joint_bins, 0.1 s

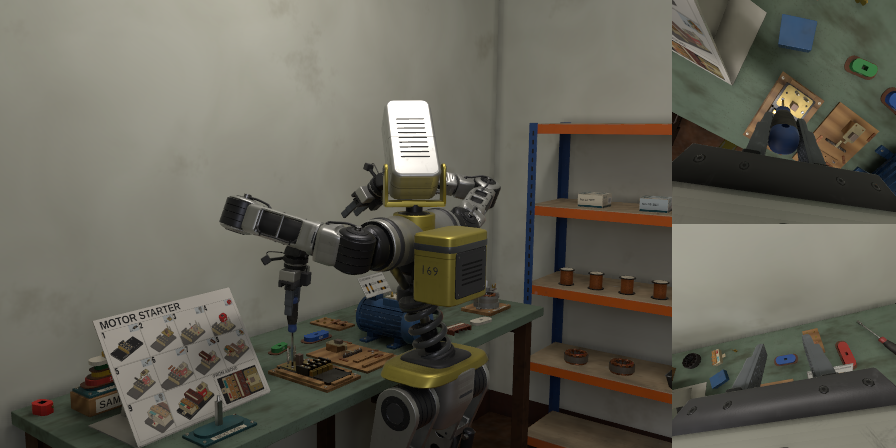R joints 134 73 -111 125 -109 68 56, 483 -291 424, 78 0 -62, 0 -100 0, 50. L joints 105 21 -112 105 -86 72 103, 413 55 192, 10 4 -99, 36 -93 -1, 32. Torso joints 472. Base. Camera -971 1449 717, 65 -75 -14, -75 -66 0

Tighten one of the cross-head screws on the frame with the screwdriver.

128 128 128 128 128 128 128 117 127 131 128 130 128 124 81 53 128 128 128 128
